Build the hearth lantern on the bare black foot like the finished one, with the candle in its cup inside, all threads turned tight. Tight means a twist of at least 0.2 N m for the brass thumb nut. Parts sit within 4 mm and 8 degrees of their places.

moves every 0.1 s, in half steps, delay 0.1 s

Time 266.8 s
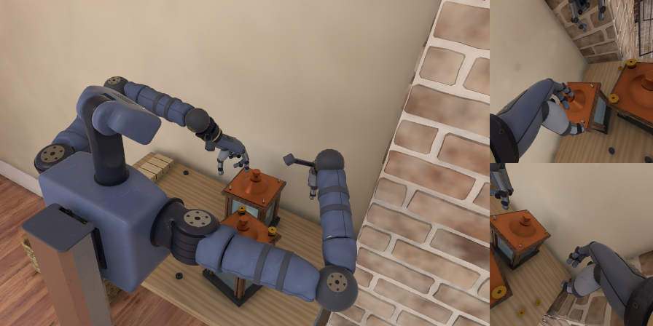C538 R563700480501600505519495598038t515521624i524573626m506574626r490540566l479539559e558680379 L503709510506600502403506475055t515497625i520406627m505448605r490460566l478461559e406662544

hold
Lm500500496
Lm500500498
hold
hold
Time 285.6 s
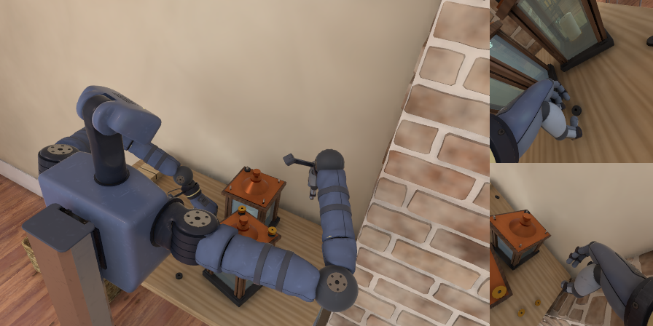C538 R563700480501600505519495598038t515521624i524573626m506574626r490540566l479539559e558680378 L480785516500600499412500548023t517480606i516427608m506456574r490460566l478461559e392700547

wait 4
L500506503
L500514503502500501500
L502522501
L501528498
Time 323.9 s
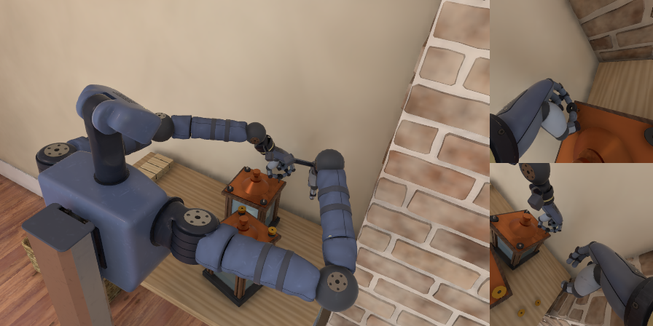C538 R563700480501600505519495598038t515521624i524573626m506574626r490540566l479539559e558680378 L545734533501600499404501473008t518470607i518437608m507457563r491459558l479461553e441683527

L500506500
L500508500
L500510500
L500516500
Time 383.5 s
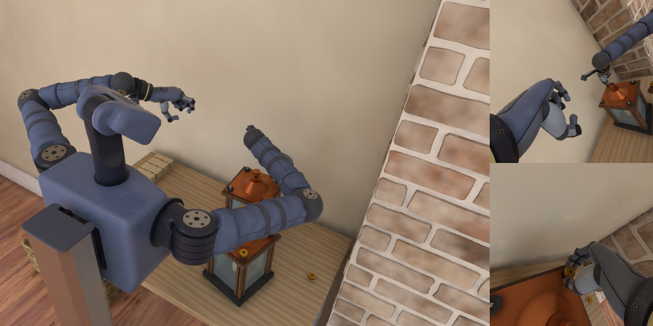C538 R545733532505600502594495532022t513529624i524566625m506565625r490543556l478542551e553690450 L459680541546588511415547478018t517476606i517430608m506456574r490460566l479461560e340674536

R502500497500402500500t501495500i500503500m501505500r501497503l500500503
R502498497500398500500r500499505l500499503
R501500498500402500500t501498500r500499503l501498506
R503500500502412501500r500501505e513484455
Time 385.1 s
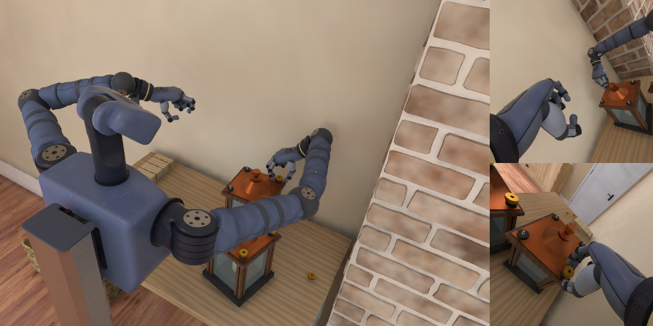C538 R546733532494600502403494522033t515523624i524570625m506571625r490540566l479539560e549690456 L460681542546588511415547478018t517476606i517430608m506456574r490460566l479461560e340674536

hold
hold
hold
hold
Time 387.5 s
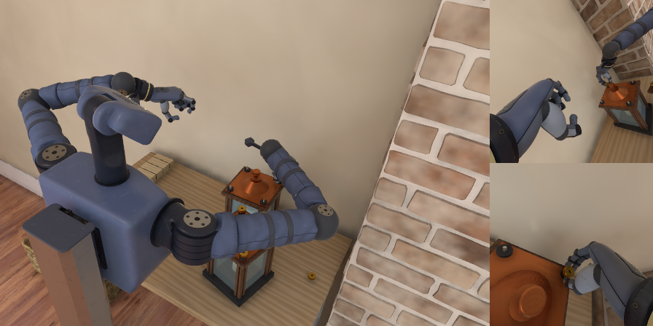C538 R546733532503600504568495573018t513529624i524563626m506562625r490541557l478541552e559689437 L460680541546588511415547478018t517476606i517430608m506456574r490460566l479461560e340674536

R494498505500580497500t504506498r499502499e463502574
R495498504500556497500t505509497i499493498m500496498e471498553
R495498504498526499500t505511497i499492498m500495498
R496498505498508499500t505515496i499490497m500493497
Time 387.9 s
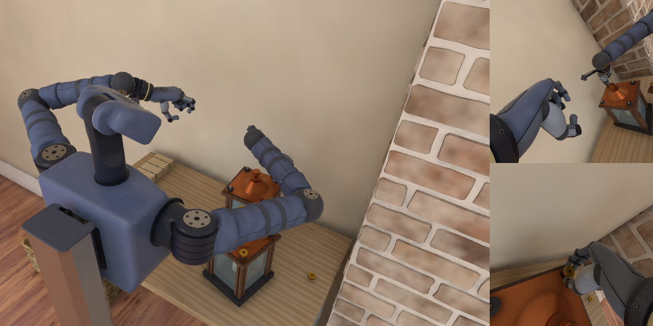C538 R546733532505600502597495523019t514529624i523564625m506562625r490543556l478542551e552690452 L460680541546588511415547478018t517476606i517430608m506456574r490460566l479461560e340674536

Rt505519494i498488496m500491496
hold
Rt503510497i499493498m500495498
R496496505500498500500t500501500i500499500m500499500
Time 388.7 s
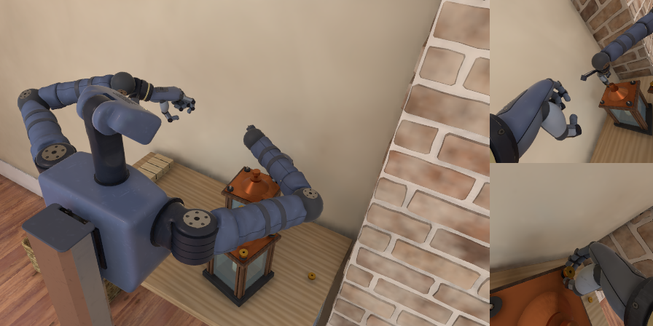C538 R545733532505600501595495531022t513528624i524566626m506565625r490543556l478542551e553690450 L460680541546588511415547478018t517476606i517430608m506456574r490460566l479461560e340674536

R501500498500402500500m500506500l501498503
R502500497500398500500r500498506l501497504
R502500497502402501500t501499501m501501500r500499504l501499505
R504498498502410501500e514488451
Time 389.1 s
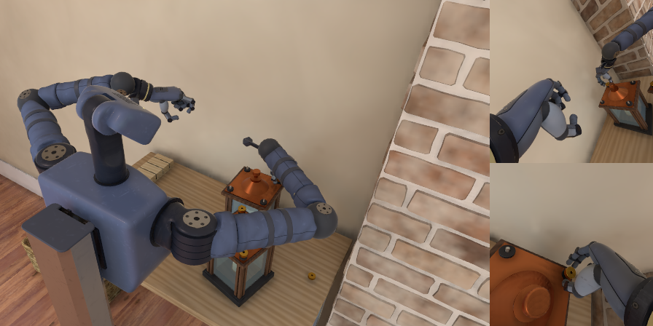C538 R545733532503600504553495585033t514523624i524570626m506571626r490541559l479540554e560688434 L459680541546588511415547478018t517476606i517430608m506456574r490460566l479461560e340674536

R504498501500418500500r500500502l500500503
R504498501500422500500r500500502
R503500500502424501500r500500502l500500502
R504500501502424501500r500500502
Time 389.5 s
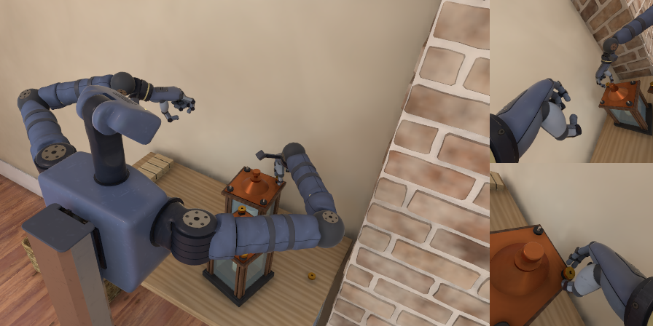C538 R545733532500600504492496600033t515523625i524571626m507571625r490541563l478539558e562687427 L459680541546588511415547478018t517476606i517430608m506456574r490460566l479461560e340674536

R502500501500420500500r500500502
R500502503500414500500
R500500503500408500500
R499500502498402499500
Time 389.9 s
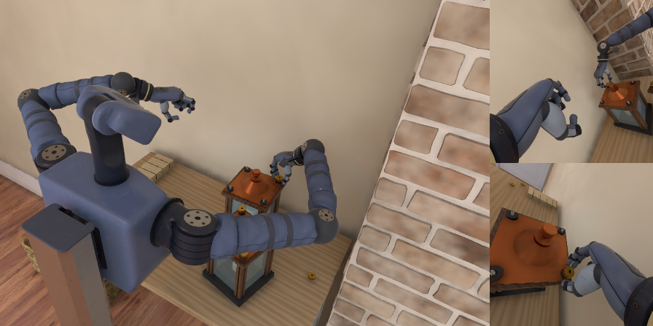C538 R546733532497600504437495578033t515523625i524571626m507571625r490541565l478539559e559691435 L460680541546588511415547478018t517476606i517430608m506456574r490460566l479461560e340674536

R499498502501410498500
R499500502501426498500
R500498500498454499500
R501498498498482499500
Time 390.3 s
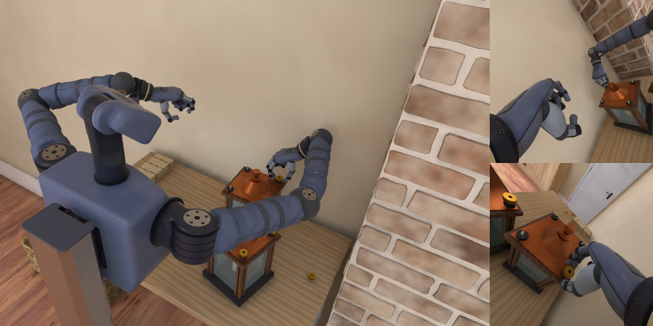C538 R546733532494600502403494524033t515523625i524571626m507571625r490541565l478539559e550691455 L460681541546588511415547478018t517476606i517430608m506456574r490460566l479461560e340674536

hold
hold
hold
hold
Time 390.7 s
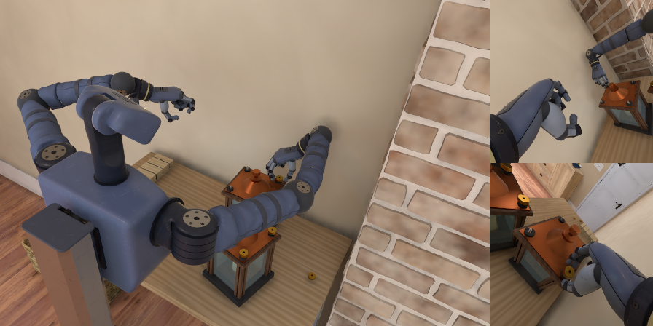C538 R546733532494600501401494516033t515523625i524571626m507571625r490541565l478539559e547690459 L460680541546588511415547478018t517476606i517430608m506456574r490460566l479461560e340674536

Rt500503500i500498500m500498500
Rt500506500i500494500m500495500
Rt500506500m500495500
Rt500506500i500494500m500495500
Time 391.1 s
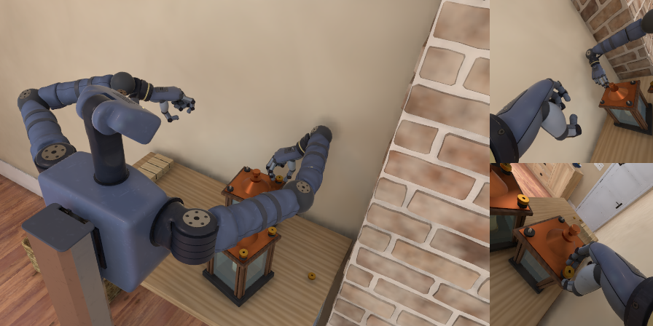C538 R546733532495600501401495516026t515527625i524567626m507568626r490541565l478539559e547690459 L459680541546588511415547478018t517476606i517430608m506456574r490460566l479461560e340674536

Rt500505500i500494500m500494500
Rt500500499i500499500m500494500
Rt501508497i499496498m499497498
R500500500t502518494i499492497m499494496r500500498l501500498
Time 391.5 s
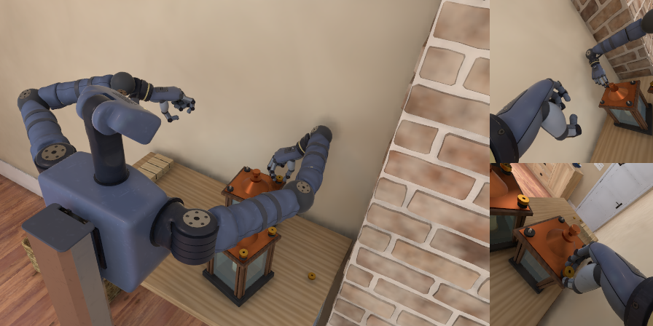C538 R546733532495600501401495516021t515528625i524564626m507564626r490541565l478539559e547689459 L459680541546588511415547478018t517476606i517430608m506456574r490460566l479461560e340674536

Rt502523493i499490497m499492496r500500497
R500500500500514500500t501518495i499492498m500493497l501500497
R498498499500532500500r500500497
R498500499500552500500i498491497r500500497l501500498e539512437
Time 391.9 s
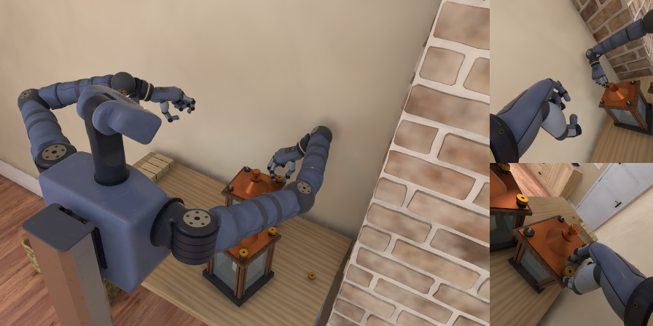C538 R546733532495600501402495520018t515531624i525564625m506563625r490541563l479539557e548690457 L460680541546588511415547478018t517476606i517430608m506456574r490460566l479461560e340674536

R498500499500566500500l500500498
R498500499502574501500t503517495r500500497l500500498
R497500500502576501500e533498418
R497498500502568501500r500501497l500501498
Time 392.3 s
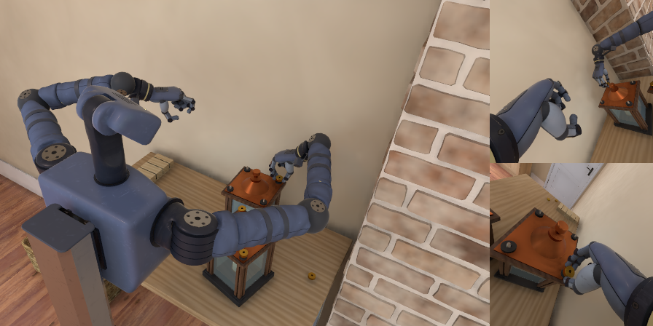C538 R546733532496600503421495561018t513530624i524563625m506563625r490541560l479540555e557693442 L460680541546588511415547478018t517476606i517430608m506456574r490460566l479461560e340674536

R497498500502554501500
R496498502502534501500
Rt504519494i498491497m500493497r500501498l500501498
Rt505522493i498490497m500492497
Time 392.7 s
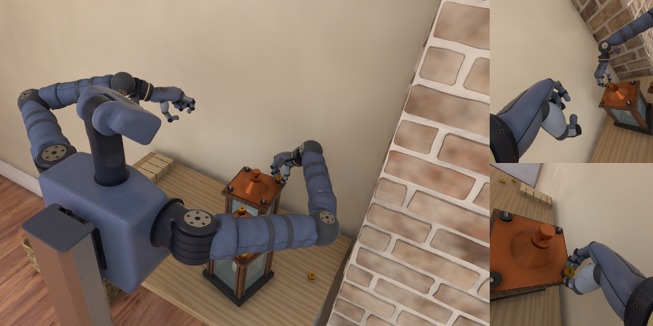C538 R546733532498600505452495587018t513530624i524563625m506563625r490541557l478541553e561691431 L460680541546588511415547478018t517476606i517430608m506456574r490460566l479461560e340674536

Rt506524491i497489496m500490496r500501499
Rr499501499
hold
R497498500500500500500i498488496
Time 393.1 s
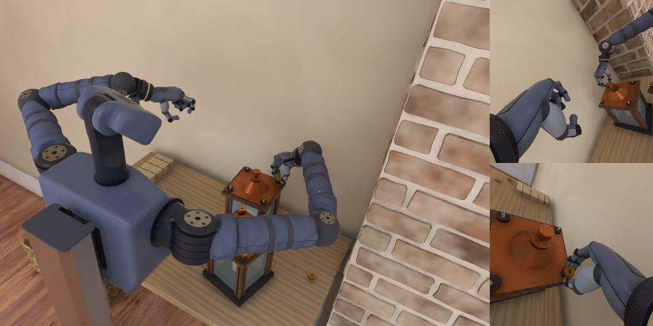C538 R546733532498600505453495588018t514530624i524563625m506563625r490542556l478541551e561691431 L460680541546588511415547478018t517476606i517430608m506456574r490460566l479461560e340674536

R497498500500512500500
R496498502500528500500
R496498502500544500500
R494498501499556502500
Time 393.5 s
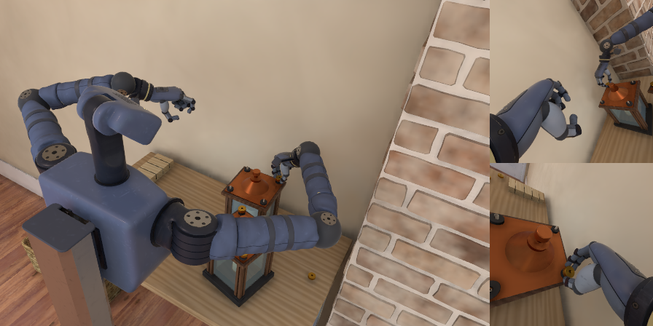C538 R546733532499600505466495594018t514530624i524563625m507563625r489543556l478541551e562690428 L460680541546588511415547478018t517476606i517430608m506456574r490460566l479461560e340674536

R494498501499562502500
R494498501500564500500e502482497
R494498501500558500500
R496498502500548500500
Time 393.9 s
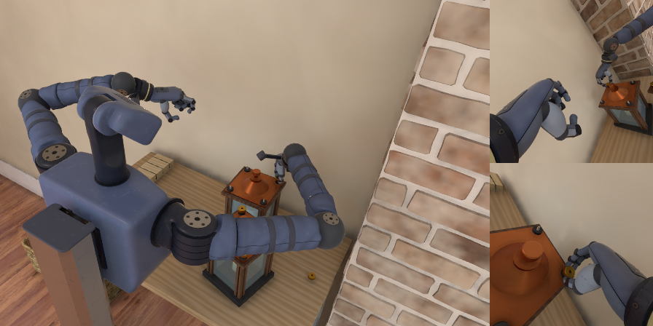C538 R546733532500600505506495600017t514531624i524563625m507563625r489543556l478541551e562687427 L460681541546588511415547478018t517476606i517430608m506456574r490460566l479461560e340674536

R496498502500530500500
hold
hold
R496498502498516499500
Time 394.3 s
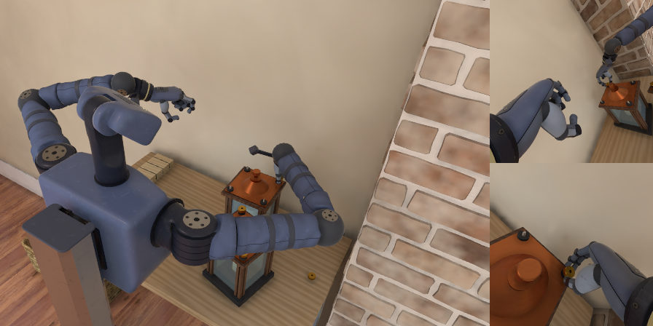C538 R546733532501600506529494596017t513531624i524563625m507563625r489543556l478541551e562687428 L460680541546588511415547478018t517476606i517430608m506456574r490460566l479461560e340674536

R496498502498534499500
R495498504498550499500
R495498504500560500500t507524492m499490496
R495498504500564500500
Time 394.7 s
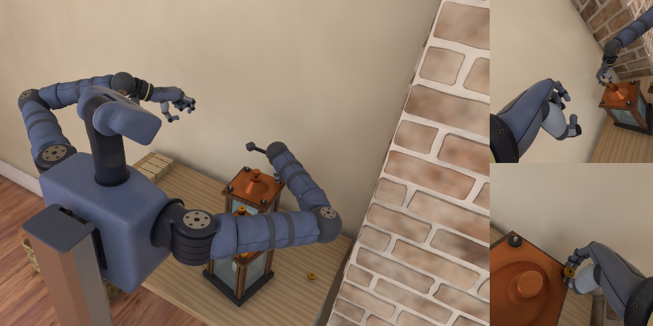C538 R546733532503600505554495584017t513531624i524563625m506563625r489543556l478541551e560687434 L460680541546588511415547478018t517476606i517430608m506456574r490460566l479461560e340674536

R495498504498564499500e479494559
R496498505498556499500
R498498503498544499500
R498498503500524500500
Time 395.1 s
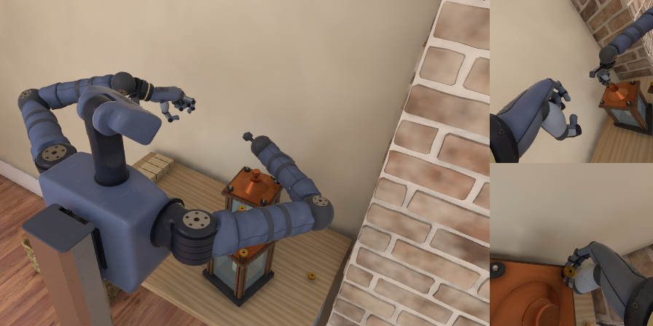C538 R545733532504600503584495553017t513531624i524563625m506563625r489543556l478541551e556687444 L460680541546588511415547478018t517476606i517430608m506456574r490460566l479461560e340674536

hold
R498498503498502499500
hold
hold
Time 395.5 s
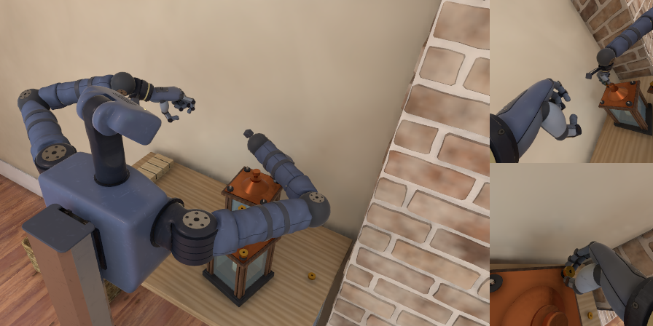C538 R545733532505600503588494547017t513531624i524563625m506564625r489543556l478541551e556687446 L460680541546588511415547478018t517476606i517430608m506456574r490460566l479461560e340674536

R498498503499514502500
R498498503499530502500t509523492i497487496
R498498503500544500500
R498498503498552499500
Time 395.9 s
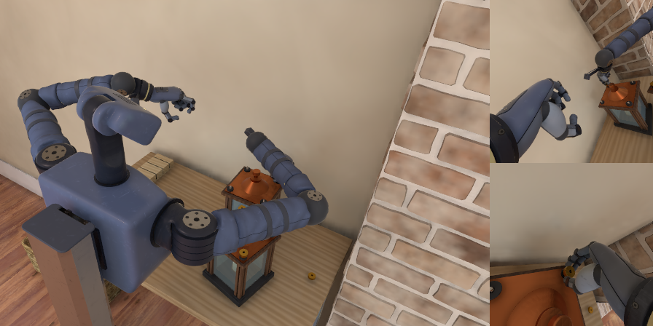C538 R545733532505600502594495534017t514531624i524563625m505563625r489543556l478541551e553688450 L460680541546588511415547478018t517476606i517430608m506456574r490460566l479461560e340674536

R496498505498548499500
R498498503498538499500e478498533
R498498503499522502500
hold
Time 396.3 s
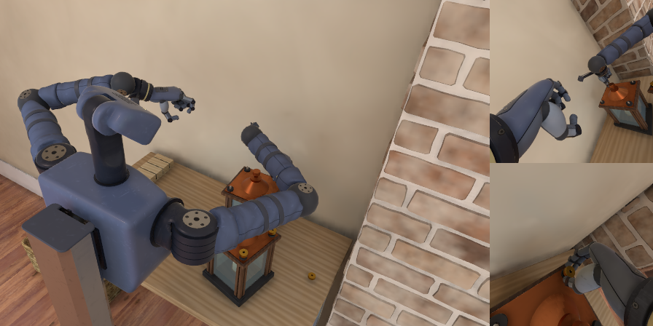C538 R545733532506600501600494504017t515531624i523564625m505564625r489543556l478541551e549689457 L460680541546588511415547478018t517476606i517430608m506456574r490460566l479461560e340674536

hold
R499498502498500499500t505518495i499490497m500492497
Rt502506499i499496499m500497499
Rt500499500i500501500m500501500
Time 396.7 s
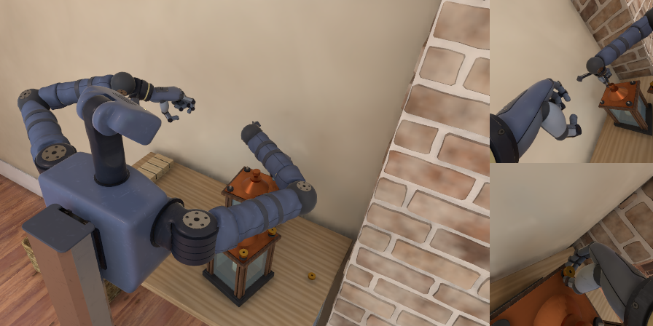C538 R545733532505600501600495503018t514531624i524564625m505564625r489543556l478541551e549688457 L460680541546588511415547478018t517476606i517430608m506456574r490460566l479461560e340674536

Rt500498500i499502500m500502500
Rt501497500i500503500m500503500
Rt501496500i500504500m500504500
Rt501494500i500506500m501506500r500499504l501499504
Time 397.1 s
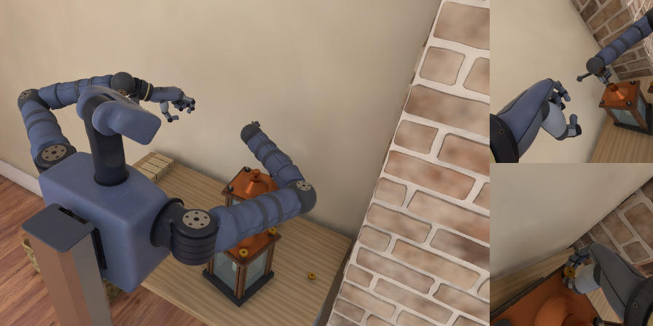C538 R545733532505600500600495502023t514529625i523566626m505567626r489543556l478541551e549688457 L460680541546588511415547478018t517476606i517430608m506456574r490460566l479461560e340674536

R498500499i500504500l500499503
Rm501501500r500498507l501498506
Rr500499503l500499503
R500500500500496500500l500500503
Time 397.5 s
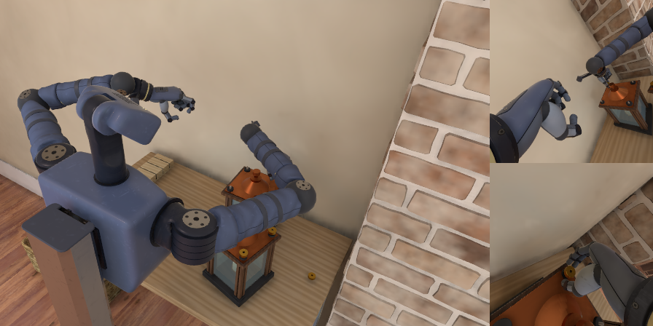C538 R545733532505600500600495502033t515523625i523571626m506572626r490541561l478540556e549688458 L459680541546588511415547478018t517476606i517430608m506456574r490460566l479461560e340674536

R501500498500478500500r500500502l501500502
R501500498500454500500l501500502
R501500498500430500500
R502500497500414500500r500500502l500500501e543490422
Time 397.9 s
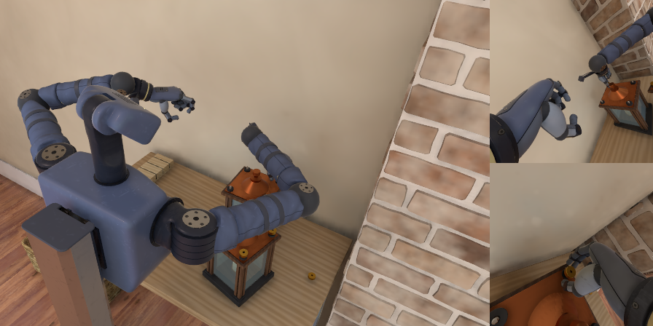C538 R545733533505600501596495526033t515523625i523571626m506571626r490541564l479539558e553688450 L459680541546588511415547478018t517476606i517430608m506456574r490460566l479461560e340674536

R501500496499408502500l500500501
R500500497499406502500r500500502
R501500498502406501500
R501498498502408501500e519494437
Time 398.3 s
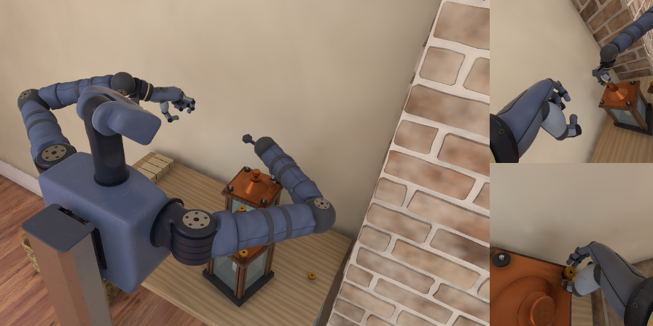C538 R545733532503600503557496582033t515523625i523571626m506571626r490541565l478539559e560687433 L460680541546588511415547478018t517476606i517430608m506456574r490460566l479461560e340674536

R503498500502422501500
R503498500502440501500
R502500501502466501500
hold
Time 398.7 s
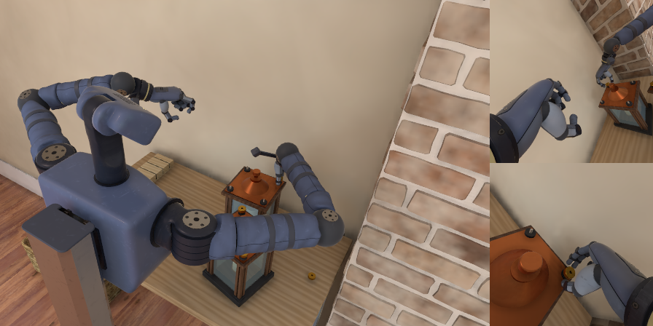C538 R545733532501600505512495599033t515523625i523571626m506571626r490541566l478539559e562687428 L460680541546588511415547478018t517476606i517430608m506456574r490460566l479461560e340674536

hold
hold
hold
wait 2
R500500497
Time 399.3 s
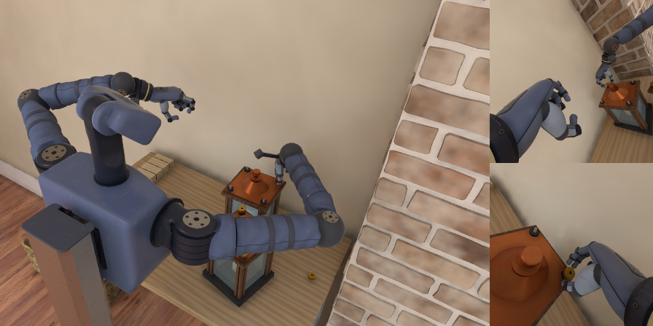C538 R545733532500600505507495600033t515523625i523571626m506571626r490541566l478539559e562687427 L460680541546588511415547478018t517476606i517430608m506456574r490460566l479461560e340674536

hold
hold
hold
Rt500506500i500494500m500494500
hold
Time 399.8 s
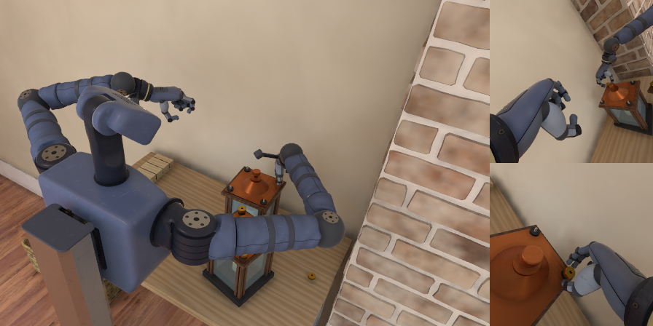C538 R545733532500600505507495600031t515524625i523570626m506570626r490541566l478539559e562687427 L460680541546588511415547478018t517476606i517430608m506456574r490460566l479461560e340674536

Ri500494500m500494500
Rt500505500i500494500m500494500
Rt500500499i500494500m500499500
Rt500501499i500498499m500498499
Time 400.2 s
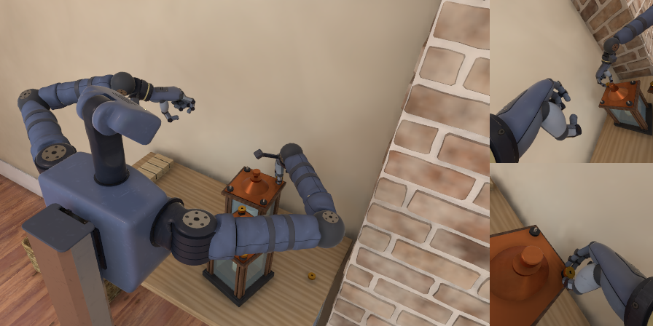C538 R545733532500600505507495600022t515528625i524563626m506565626r490541566l478539559e562687427 L460680541546588511415547478018t517476606i517430608m506456574r490460566l479461560e340674536

Rt501515495i499493497m500492496r500500499l501500499
Rt503526491i498489495m499487494r500500497l501500497
R500498497500510500500t503527491i498488496m499487494
R500498497500528500500t503525491r500500497
R500498500500532500500t504527490i498486496m500485494r500500497l501501498
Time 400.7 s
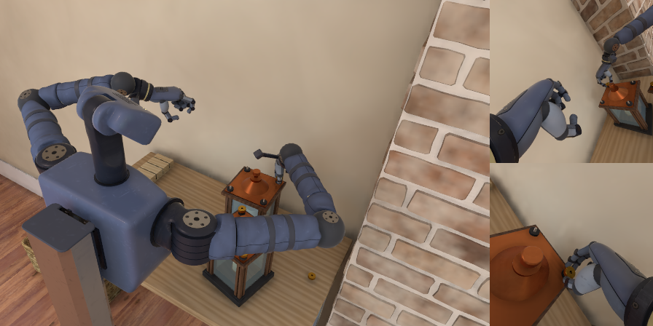C538 R545733532501600505513495599018t514531624i524563625m506564625r490540563l479539557e562687427 L460680541546588511415547478018t517476606i517430608m506456574r490460566l479461560e340674536

Rt505530487i497484494m500483492l501501498
Rt507533485i497483493m499481491r500500497l500500498
Rt507534485l500500498
Rr500501497l500500498
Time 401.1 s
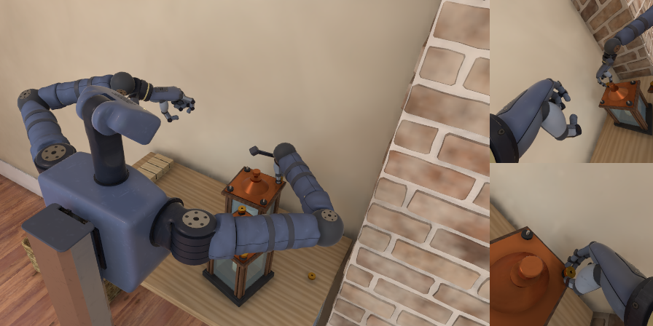C538 R545733532501600505523495597017t513531624i524561625m505564625r490540560l479540555e562687428 L459680541546588511415547478018t517476606i517430608m506456574r490460566l479461560e340674536

Rm501482492l500501498
hold
R501498498500510500500t508533485r500501498l500501498
R500498500500528500500
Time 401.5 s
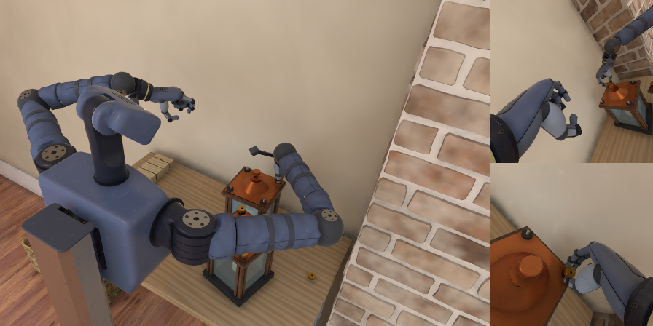C538 R545733532501600505523495597017t513531624i524562625m506564625r490541558l478541552e562687428 L459680541546588511415547478018t517476606i517430608m506456574r490460566l479461560e340674536

R500498500500530500500
Rr500501499
hold
hold
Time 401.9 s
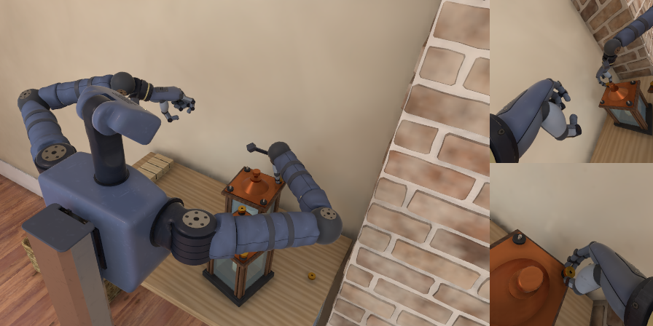C538 R545733532502600505538495592017t513531624i525562625m507564625r490543556l478541551e561687430 L459680541546588511415547478018t517476606i517430608m506456574r490460566l479461560e340674536

hold
Rt509534484i496483493m498482491
R498498499500518500500
R498498499500544500500e493496527
R500498500501548498500
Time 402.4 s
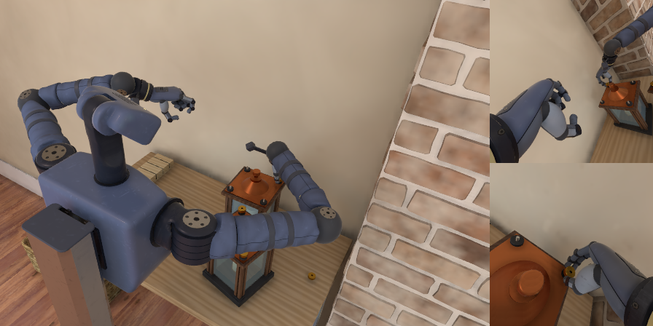C538 R545733532502600504552495586017t514531624i524562625m506564625r490543556l478541551e561687433 L460680541546588511415547478018t517476606i517430608m506456574r490460566l479461560e340674536

R500498500501526498500
R501498498500508500500
R501498498
hold
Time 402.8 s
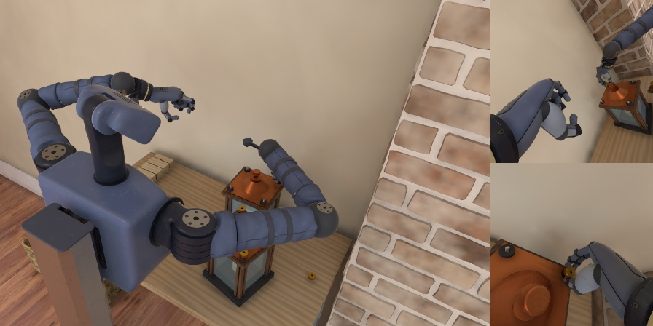C538 R545733532503600504561495579017t514531624i524562625m506564625r490543556l478541551e560687435 L459680541546588511415547478018t517476606i517430608m506456574r490460566l479461560e340674536

Rt510533485i496482493
hold
R501498498500516500500
R500498500500544500500
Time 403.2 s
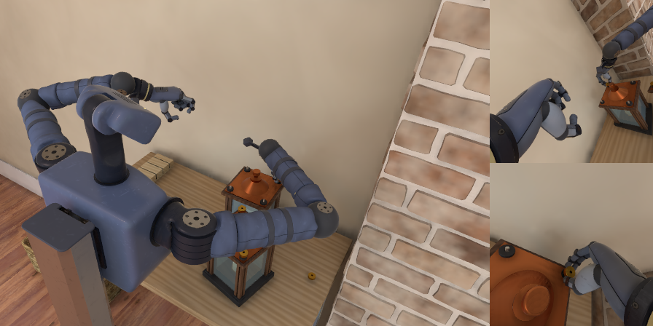C538 R545733532503600504564495577017t514531624i524563625m506564625r490543556l478541551e560687436 L460680541546588511415547478018t517476606i517430608m506456574r490460566l479461560e340674536

R498498499500548500500e486496539
R498498499500528500500
hold
hold
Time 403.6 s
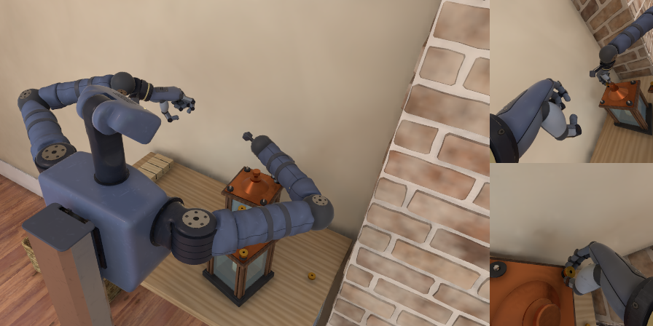C538 R545733532504600503580495560017t513531624i523563625m506564625r490543556l478541551e558687441 L459681542546588511415547478018t517476606i517430608m506456574r490460566l479461560e340674536

hold
Rt512534484
R500498497500510500500
R498498499500526500500
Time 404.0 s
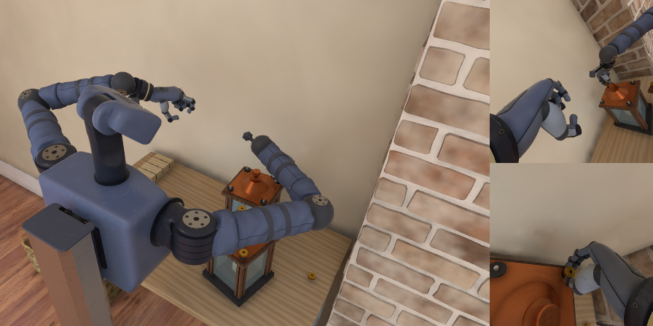C538 R545733532504600503580495560017t513531624i523563625m506564625r490543556l478541551e558687441 L460680541546588511415547478018t517476606i517430608m506456574r490460566l479461560e340674536

R498498499500530500500
hold
hold
hold
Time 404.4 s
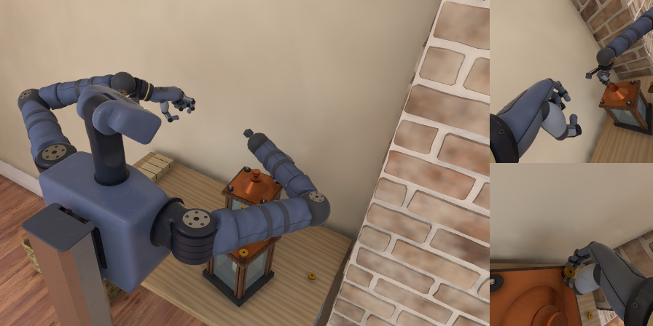C538 R545733532504600503588495548017t513531624i523563625m507564625r490543556l478541551e556687445 L460680541546588511415547478018t517476606i517430608m506456574r490460566l479461560e340674536

R498498499500520500500
R498498499500534500500
R498498499498526499500t513534484i497480492
hold
